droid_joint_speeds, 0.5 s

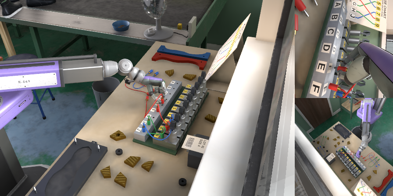R joints -39 84 150 -44 -38 -5, 715 403 75, 59 -44 -68, 61 79 2, 0, tips 15 35 122, 16 59 122, 7 32 72, -8 29 65, -17 31 58. Torso joints 590. Base. Camera 1142 -647 962, -34 71 -61, 92 40 -4

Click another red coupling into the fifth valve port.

[0.00, 0.01, -0.003, 0.01, -0.01, -0.01, 1.00, 0.000, 0.006, -0.002, 0.000, -0.007, -0.002, 0.000, 0.000, -0.002, 0.000, 0.000, 0.000, -0.002, 0.000, -0.002, 0.000, 0.000, 0.000, 0.000]
